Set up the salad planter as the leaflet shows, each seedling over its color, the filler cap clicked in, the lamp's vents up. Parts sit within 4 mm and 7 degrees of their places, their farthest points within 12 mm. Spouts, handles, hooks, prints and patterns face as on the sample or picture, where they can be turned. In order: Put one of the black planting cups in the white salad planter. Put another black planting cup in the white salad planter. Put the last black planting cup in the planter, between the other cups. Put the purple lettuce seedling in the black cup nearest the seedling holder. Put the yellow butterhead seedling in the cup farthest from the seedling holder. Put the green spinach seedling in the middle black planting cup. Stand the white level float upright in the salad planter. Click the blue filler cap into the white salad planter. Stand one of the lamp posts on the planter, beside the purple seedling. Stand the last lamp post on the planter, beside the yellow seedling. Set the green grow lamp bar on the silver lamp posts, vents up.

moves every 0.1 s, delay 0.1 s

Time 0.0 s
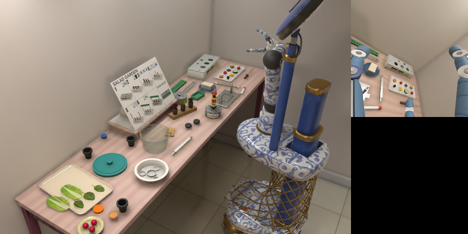C533 R625698766429512570567478571142t500418647i571541647m429541647e622676658

hold
R500498500
R500492500e500492500
R500484500e500483500
R500477500e500477500
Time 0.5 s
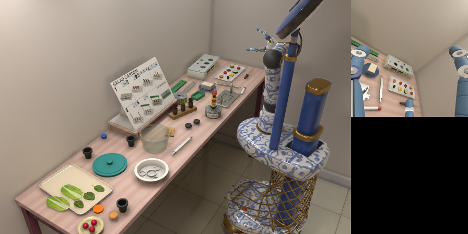C533 R625694766429512570567478571142t500418647i571541647m429541647e622673658

R500473500e500477500
R500472500e500478499
R500476500e500478500
R500478500e500478500
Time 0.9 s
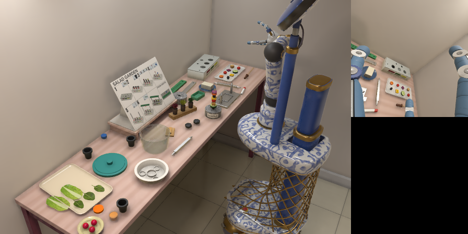C533 R625683766429512570567478571142t500418647i571541647m429541647e621663658

R500478500e500478500
R500478500e500478500
R500478500e500478500
R500480500e500478501
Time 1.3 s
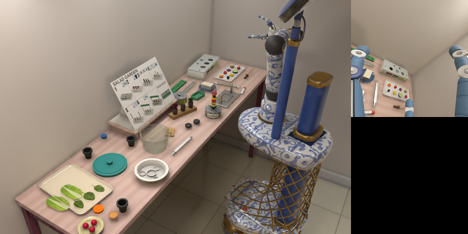C533 R625674766429512570567478571142t500418647i571541647m429541647e621654658

R500484500e501478501
R500492500e501485501
hold
hold
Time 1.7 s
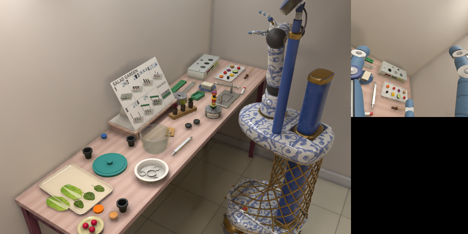C533 R625670766429512570567478571142t500418647i571541647m429541647e622648658

hold
hold
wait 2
R497501501499499500500
R493504503498497499500
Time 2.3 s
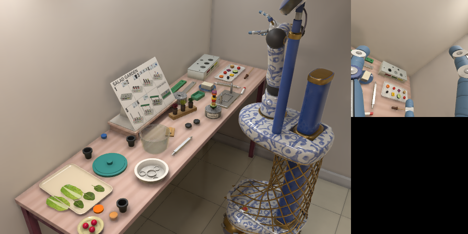C533 R625670766429512570566478572142t500418647i571541647m429541647e622648658

R488507504497495499500e511497501
R483510505496494498500e515497500
R477513504494492497500e517496501
R471516504493491497500e518495504
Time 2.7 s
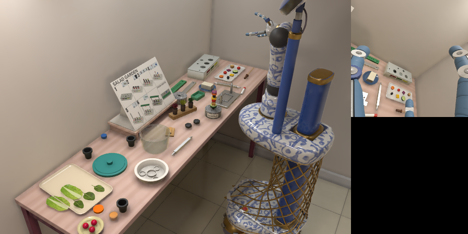C533 R618674768424518562559481578142t500418647i571541647m429541647e627647659

R466519504493489496500e520495507
R462522502493487494500e522495511
R456525499492486493500e522495514
R451527496492485492500e520495517
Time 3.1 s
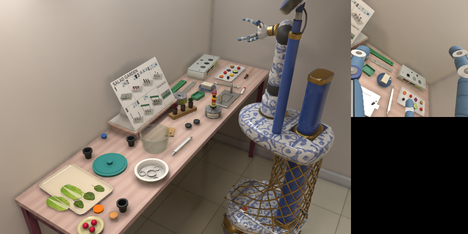C533 R601684768416530545543486589142t500418647i571541647m429541647e636645663

R446529491493484490500e518495521
R443531486494482489500e515495524
R440532480495481489500e511496527
R437534475497481488500e506497528
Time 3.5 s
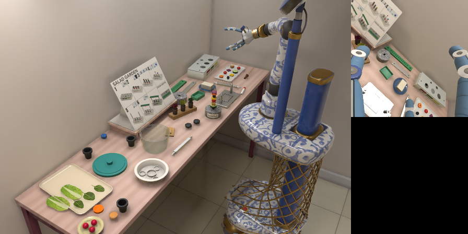C533 R578697762413545520518490598142t500418647i571541647m429541647e642643673

R436535468499480487500e500498528
R437535461501479487500e494499527
R439534454502479488500e489500525
R441533448504479488500e484500522
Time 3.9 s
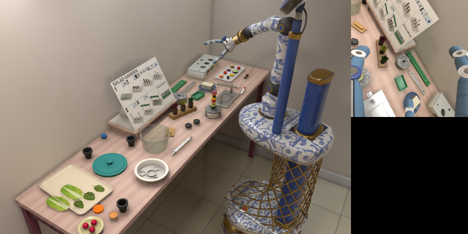C533 R552712746421561496487489599142t500418647i571541647m429541647e640642684

R445533443506479489500
R449532439507479491500
R454529436507480492500
R460527434508481494500e474504504
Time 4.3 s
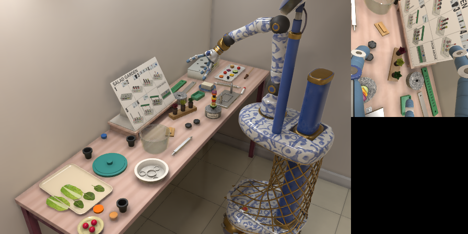C533 R530726721434573481457485589142t500418647i571541647m429541647e631643691

R466525434508481495500e473504498
R472523434508482497500e474505494
R477520438508483498500e477505493
R483518442507485499500e480505491
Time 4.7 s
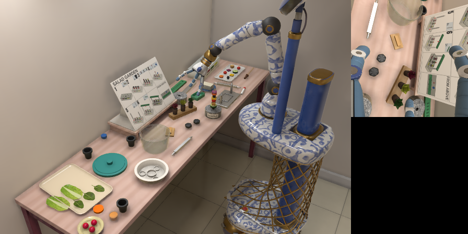C533 R518736694444579474435478573142t500418647i571541647m429541647e620645689

R487516447506487500500
R491513453505488500500
R494510461504490500500
R496508470503493500500
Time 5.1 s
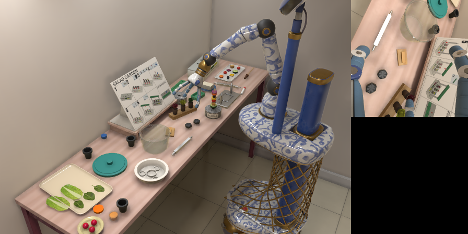C533 R514742674450582472423473558142t500418647i571541647m429541647e614647686

R497505480502495501500
R499502489501497501500
R500501496
R500500499500500500500
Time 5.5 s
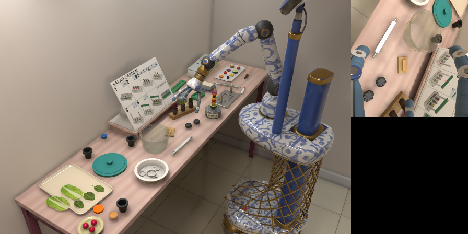C533 R513744668450582471421471554142t500418647i571541647m429541647e612647685

hold
hold
hold
B500504502
B499509504
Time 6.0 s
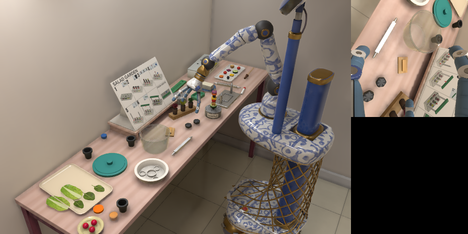C533 R513744668450582471421471554142t500418647i571541647m429541647e612647684

B498516507
R500500499 B498522509
B497528512
B496533514
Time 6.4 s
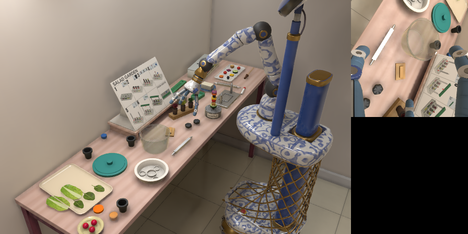C533 R508744658451582470420471552142t500418647i571541647m429541647e606647677

B496537517
B496541518
B495544519
B494546520
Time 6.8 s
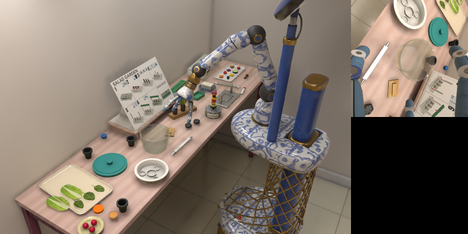C533 R498744638453582467417471548142t500418647i571541647m429541647e595647661

B494548521
B495548521
B495548521
B495546520
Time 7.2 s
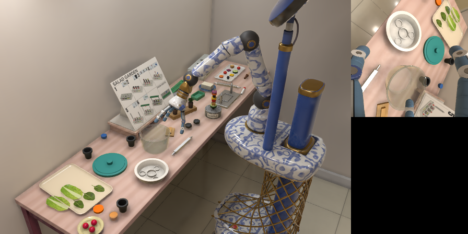C533 R488744612455582464414471543142t500418647i571541647m429541647e584647642

B495544519
B496540517
B496536516
B496532514
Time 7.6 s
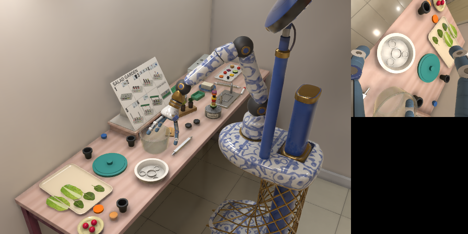C533 R481744591457582462412471538142t500418647i571541647m429541647e575647625

B497527512
B498521509
B499514506
B499508504
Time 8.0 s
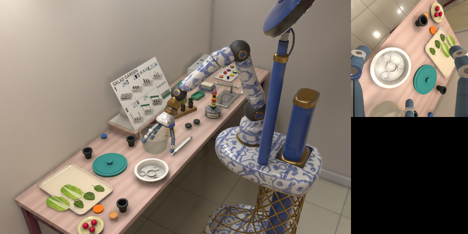C533 R477744579458582461411471536142t500418647i571541647m429541647e570647616

hold
hold
hold
R493506491t500505500i496498500m504498500
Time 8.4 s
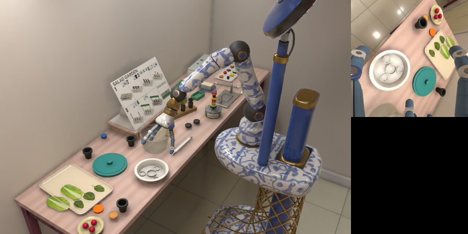C533 R477744578458582461411471536142t500418647i571541647m429541647e570647615

R485513479t500510500i491495500m509495500
R475521466t500512500i490494500m510494500
R468526457t500510500i491495500m509495500
R464529451500500500500t500507500i491495500m509495500
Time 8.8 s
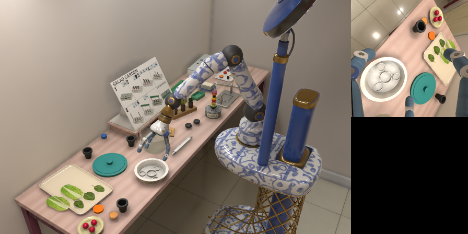C533 R468751565459582461411472535123t500430647i560535647m440535647e558653609

R463530449t500505500i491495500m509495500
R464531449t500505500i491495500m509495500
R464531450t500506500i491495500m509495500
R463530451t500507500i491494500m509494500
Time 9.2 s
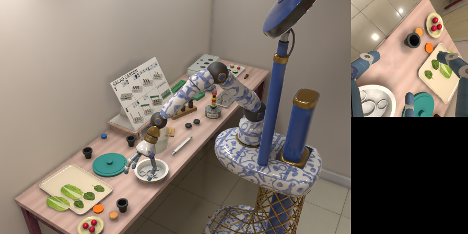C533 R453764544459583461411472535103t500437647i550529647m450529647e543669594

R465529452t500508500i491494500m509494500
R472524461t500508500i496498500m504498500
R480517472t500508500i496498500m504498500
R489508485t500508500
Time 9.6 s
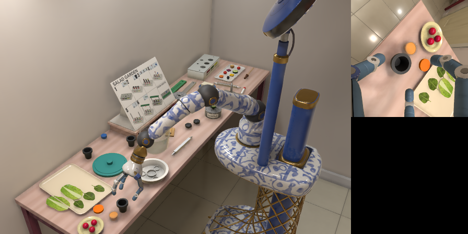C533 R441774528459583461411472535085t500447647i543525647m457525647e534687582

Rt500499500i494497499m506497499
Rt500509499i483490497m517490497
Rt500501500i499500500m501500500
Rt500503499i504502500m496502500
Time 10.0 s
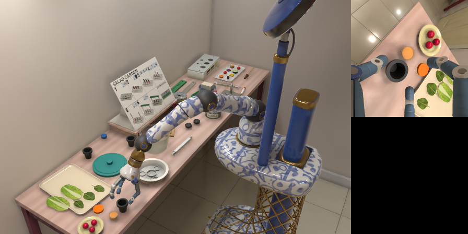C533 R440775526458582461411472535064t500454647i532519646m468519646e534689581

Rt500499500i509505501m491505501
hold
R499504500
R497513499
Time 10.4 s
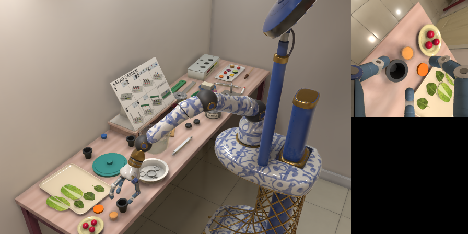C533 R440775526458582461411472535077t500453647i540523647m460523647e534689581

R496519498
R497520498
R498515498
hold
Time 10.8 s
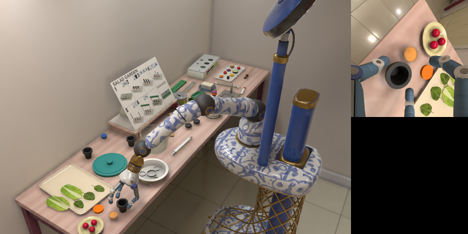C533 R439783525458582461411472535078t500453647i541523647m459523647e531695580

R500502500
hold
hold
Rt500506500i495497500m505497500
Rt500511500i490494500m510494500
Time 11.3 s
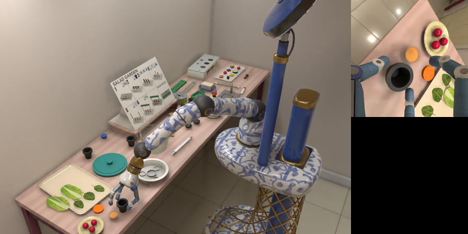C533 R439783525458582461411472535078t500453647i541523647m459523647e531695580

Rt500501500i498499500m502499500
Rt500505499i493496499m507496499
Rt500504500i497498500m503498500
Rt500505500i496497500m504498500
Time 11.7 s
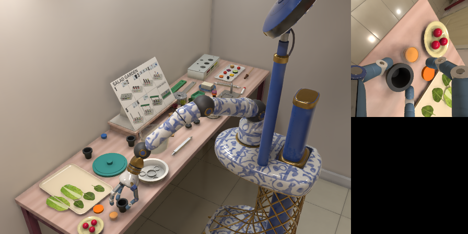C533 R439783525458582461411472535063t500460646i534520646m466520646e531695580

Rt500501500i497498500m500500501
Rt500502499i497498499m504497499
Rt500505499i493496498m509494498
Rt500508498i490495497m512492496
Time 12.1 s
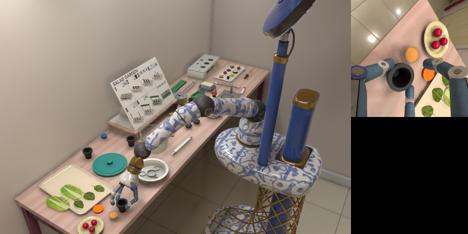C533 R439783525458582461411472535056t500462646i530517646m468519647e531695580

Rt500508498i492496498m510493497
Rt500511498i493496498m510491497
Rt500509499i497498500m507490498
Ri500500501m504490498
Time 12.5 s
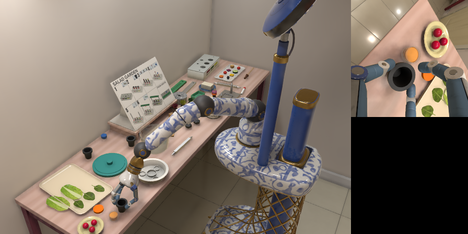C533 R439783525458582461411472535046t500464646i521512643m473520646e531695580

Rt500505499i504502502m502491499
R501494502t500503499i506503502m500493499
R501483505500501501500i506503501m500495499
R504477518500504501500t500502499i505503501m501496499
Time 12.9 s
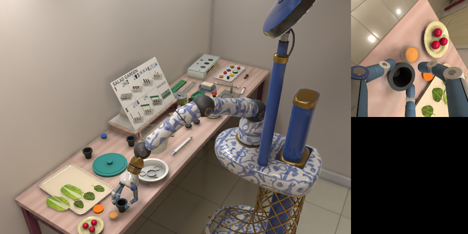C533 R439782526458582461411472535050t500463647i524514645m470519647e532693581

R508478538500508500500
R511481554500510499500t500503499i501501500m503496499
R512482560500511499500t500506499i497498499m507494498e515462524
R512483561500512499500t500508498i494497498m509492497
